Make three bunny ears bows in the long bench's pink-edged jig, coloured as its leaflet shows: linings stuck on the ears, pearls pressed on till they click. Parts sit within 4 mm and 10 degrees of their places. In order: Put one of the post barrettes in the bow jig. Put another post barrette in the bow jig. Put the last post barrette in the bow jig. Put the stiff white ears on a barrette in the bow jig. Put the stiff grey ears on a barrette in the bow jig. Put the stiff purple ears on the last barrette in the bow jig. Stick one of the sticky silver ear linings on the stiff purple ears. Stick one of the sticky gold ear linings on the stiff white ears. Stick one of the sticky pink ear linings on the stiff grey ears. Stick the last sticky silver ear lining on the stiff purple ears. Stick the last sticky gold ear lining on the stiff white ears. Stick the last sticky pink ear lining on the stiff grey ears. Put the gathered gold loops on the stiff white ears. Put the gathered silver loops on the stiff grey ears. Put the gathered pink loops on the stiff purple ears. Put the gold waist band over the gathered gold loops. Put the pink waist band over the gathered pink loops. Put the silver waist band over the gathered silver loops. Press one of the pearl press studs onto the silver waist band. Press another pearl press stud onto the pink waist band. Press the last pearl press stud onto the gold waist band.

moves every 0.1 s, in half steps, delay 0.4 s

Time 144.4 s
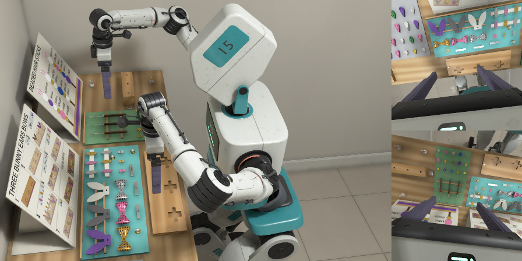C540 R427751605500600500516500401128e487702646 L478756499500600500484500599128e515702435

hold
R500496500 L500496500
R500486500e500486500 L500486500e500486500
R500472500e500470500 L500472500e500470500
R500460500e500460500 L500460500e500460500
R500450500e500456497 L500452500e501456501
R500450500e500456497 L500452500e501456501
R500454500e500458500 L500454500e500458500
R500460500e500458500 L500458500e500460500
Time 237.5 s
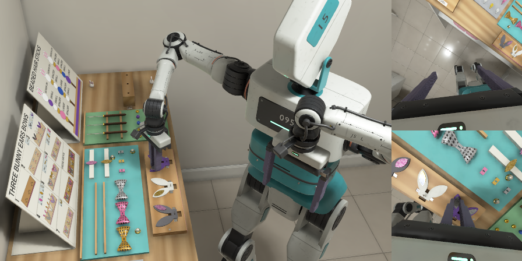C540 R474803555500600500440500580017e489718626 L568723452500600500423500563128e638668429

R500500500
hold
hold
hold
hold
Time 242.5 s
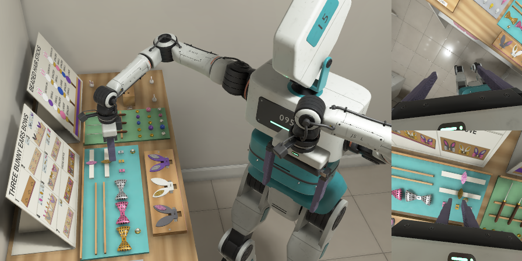C540 R432797561501600500479500598030e480714616 L568723452500600500423500563128e638668429

hold
hold
R501510501
R504520501
R503522500
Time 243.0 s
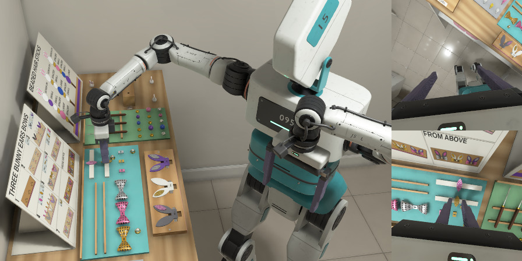C540 R427801562500600500483500599030e478714614 L568723452500600500423500563128e638668429

R500516500
R500508500
hold
R500500500
R500500500500500500470
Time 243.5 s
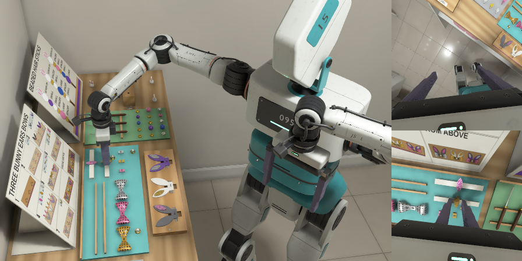C540 R428804562500600500483500599030e478714613 L568723452500600500423500563128e638668429

hold
hold
hold
hold
hold
hold
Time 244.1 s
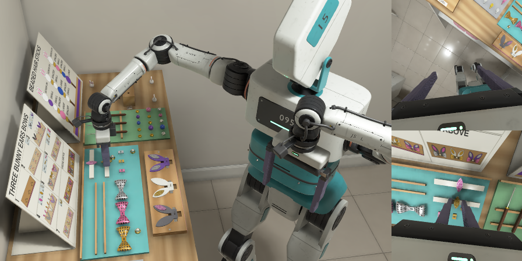C540 R428805562500600500483500599026e478714613 L568723452500600500423500563128e638668429

hold
R500480500500502500500
R507462496500506500500
R536462482500512500500
R567472470500520500500
R584486461500524500500
R588496457501526499500
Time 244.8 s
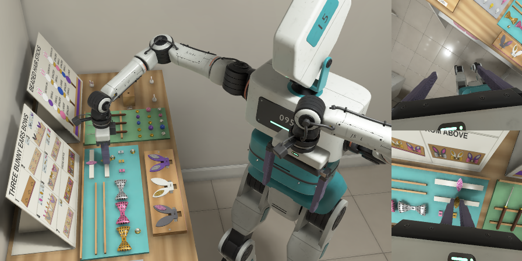C540 R428801561500600500485500599017e479714614 L567723452500600500423500563128e638668429

R591500457500526497500
R591500457499526499500
R591500457499526499500
R590502458500524497500
R581506464500522497500
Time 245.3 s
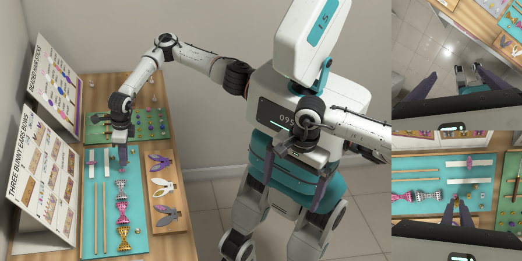C540 R448797552499600500505500600017e481715618 L568723452500600500423500563128e638668429

R569508469499520499500
R546514478499514499500
R522520488500508500500
R510520496
R501512499
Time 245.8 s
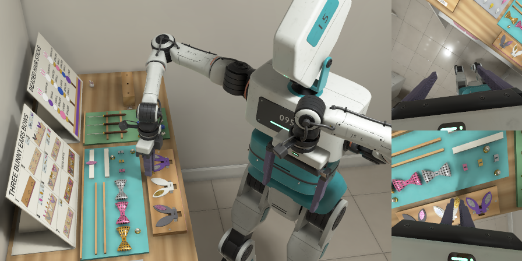C540 R473798541499600500529500596017e478714614 L568723452500600500423500563128e638668429

R500506500
hold
hold
hold
R500506500
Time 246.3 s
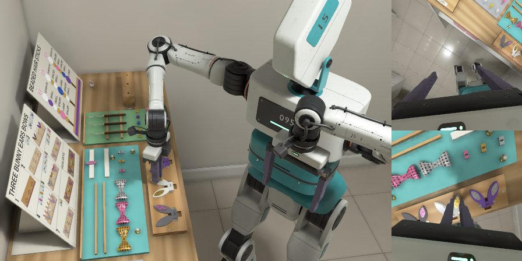C540 R476802539499600500532500595017e476714611 L568723452500600500423500563128e638668429

R503512500
R503510500
R500506500
R500504500
R500502500500500500510
R500500500500500500508
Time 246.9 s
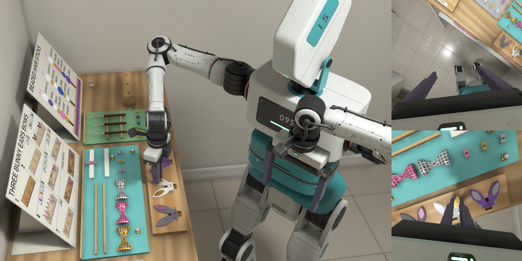C540 R477804539500600500532500595017e476714611 L568723452500600500423500563128e638668429

hold
hold
hold
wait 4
R500496500
R500492500
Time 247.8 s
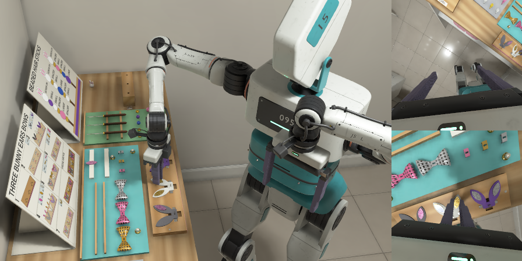C540 R477804539499600500532500595018e476714611 L568723452500600500423500563128e638668429

R500492500493500502500
R500496500489500503500
R500498500492500503500
hold
hold
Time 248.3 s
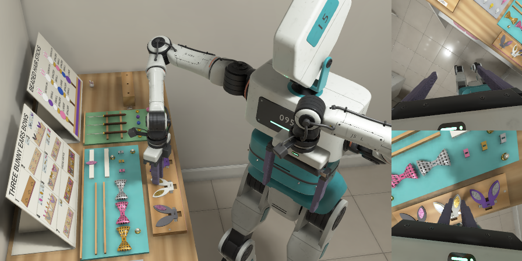C540 R477803539499600499532501595025e476714611 L568723452500600500423500563128e638668429

R500500500500500500475
hold
hold
hold
hold
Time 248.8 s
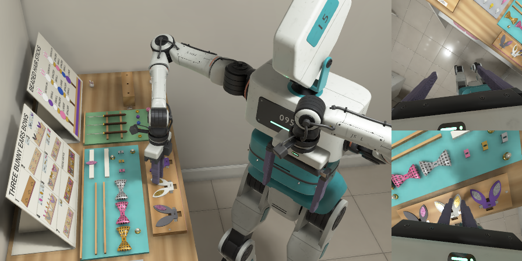C540 R477803539498600494532506595025e479714615 L568723452500600500423500563128e638668429

R499502501
R500504500
R500504500
R500504500
hold
R500502500
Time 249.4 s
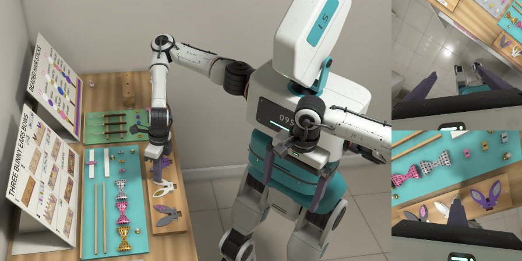C540 R477803539498600494532506595000e479714615 L568723452500600500423500563128e638668429

R500502500
R500502500
hold
R500504500
R500506500
hold
R500500500
R500494500
R500494500
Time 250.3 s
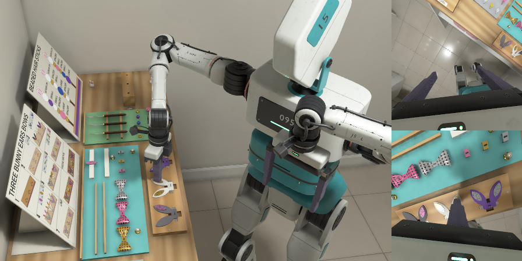C540 R477804539498600494532506595000e479714615 L568723452500600500423500563128e638668429

R500496500
hold
hold
R496480502504498498530
R485464505506494497500
R455472515508488497500
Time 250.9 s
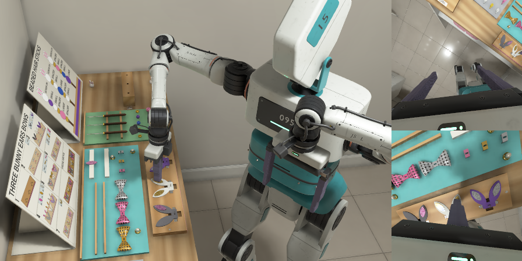C540 R477803539498600494532506595000e479714615 L568723452500600500423500563128e638668429

R424486524508482497500
R410494527504478498500
R407498530501478501500
R406500532501480501500
R406500532500480500500
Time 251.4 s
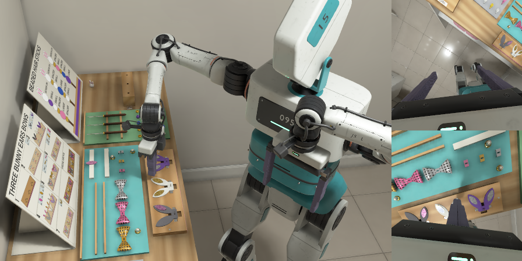C540 R470797541500600499526501597010e479714615 L568723452500600500423500563128e638668429

R404500530499478501500
R404500530500478503500
R406500532500478503500
R407500530500478503500
R417502526501482501500
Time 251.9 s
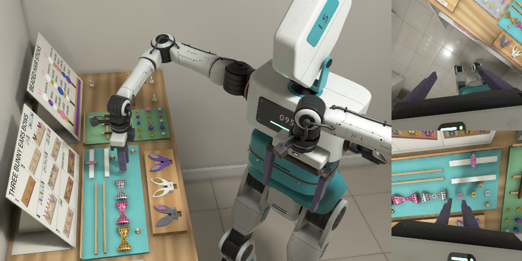C540 R444797550501600500506500600030e479714615 L568723452500600500423500563128e638668429

R430506521501484501500e481494465 Le500500500
R449512515500488503500
R470514508
R487516505
R496512502
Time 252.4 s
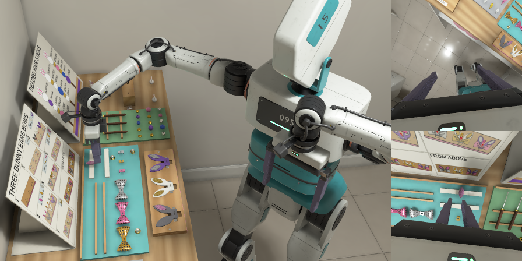C540 R419797558501600500487500599030e474714608 L568723452500600500423500563128e638668429

hold
hold
hold
R501510499
R504520498
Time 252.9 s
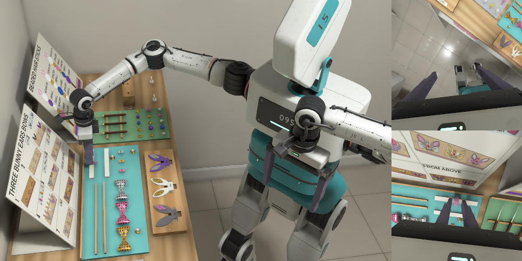C540 R414801560500600500483500599030e472713603 L568723452500600500423500563128e638668429

R503522500
R500516500
R500508500
hold
hold
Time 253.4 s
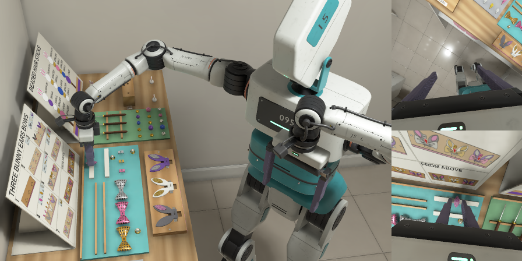C540 R414804560500600500483500599030e472714603 L568723452500600500423500563128e638668429

R500500500500500500470
hold
hold
hold
hold
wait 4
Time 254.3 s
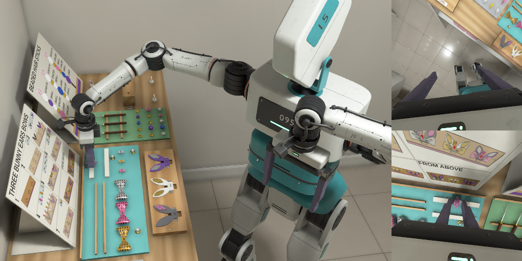C540 R414805560500600500483500599019e472714602 L568723452500600500423500563128e638668429

hold
R503478497500498500500
R508458491500496500500
R535460470500492500500
R560474444500488500500
R572488430501486499500
R576498426500484497500
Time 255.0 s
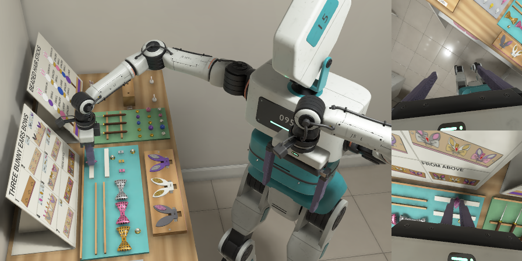C540 R415800559500600500481500598017e472713604 L568723452500600500423500563128e638668429

R579502426500484497500
R579500426499484499500
R580500425499486499500e485490469 Le500500500
R578500425500486500500
R576498426500484500500
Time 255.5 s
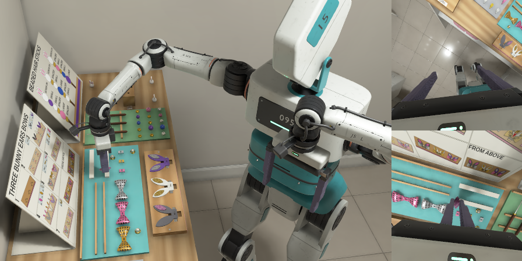C540 R432797542500600500470500595017e472713604 L568723452500600500423500563128e638668429

R579500426500484497500
R578500425499486499500
R578500425499486499500
R578500425499484499500e487494424
R576500426499484499500e490492424
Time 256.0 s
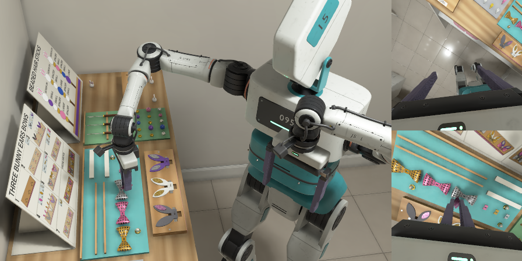C540 R454797522499600500456499590017e468711595 L568723452500600500423500563128e638668429

R571502432500486500500e494494425
R562506441500488500500
R543514458499492499500
R526520475499494499500
R511520491
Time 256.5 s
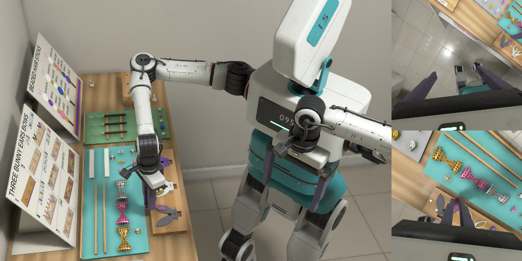C540 R475797501500600500444500583017e464710575 L568723452500600500423500563128e638668429

R503514497
hold
R499502501
hold
hold
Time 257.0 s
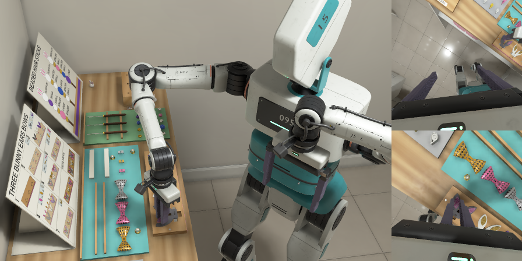C540 R483801493500600500439500579017e464712562 L568723452500600500423500563128e638668429

R501508499
R503514500
R501512499
R501506499
R500504500
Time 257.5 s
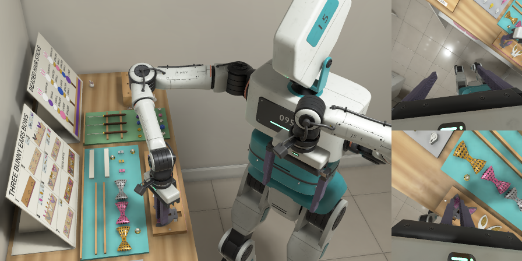C540 R483802493500600500439500579017e464712563 L568723452500600500423500563128e638668429

R500502500500498500510
R500500500500500500508
hold
hold
hold
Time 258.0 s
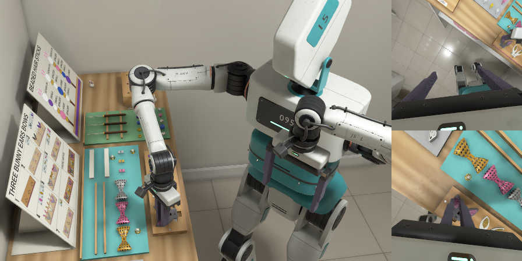C540 R484804493500600500438500579017e464713562 L568723452500600500423500563128e638668429

hold
hold
R499496499
R500492500
R500492500496500496500
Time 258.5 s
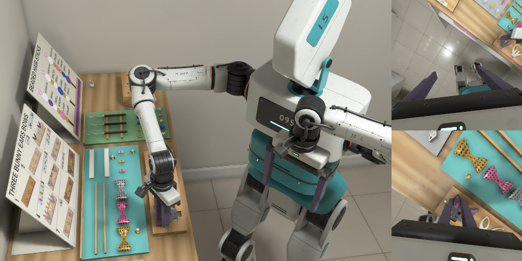C540 R484804493500600500439500579025e464713562 L568723452500600500423500563128e638668429

R500496500490500493500
R499498501491500495500
hold
hold
R501500499500500500475
hold
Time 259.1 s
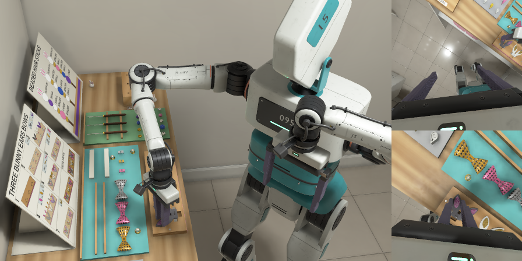C540 R484803493503600496439504579025e464713565 L568723452500600500423500563128e638668429

hold
hold
hold
hold
R500502500
